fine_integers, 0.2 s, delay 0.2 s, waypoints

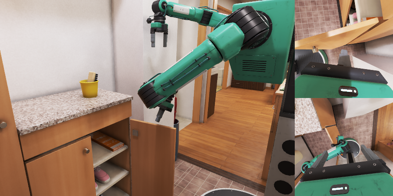R 577 36 615, 0 0 -100, 0 -100 0, 110. L 516 128 185, 16 42 -89, 95 -31 2, 0. Camera -87 984 614, 60 -75 -27, -78 -62 0
57671,3619,61506,31403,0,-30,11000,51573,12836,18488,-22852,-16703,-5654,0

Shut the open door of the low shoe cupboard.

57686,3694,61476,31406,-2,-15,11000,47421,14400,15374,-22543,-14888,-6888,0
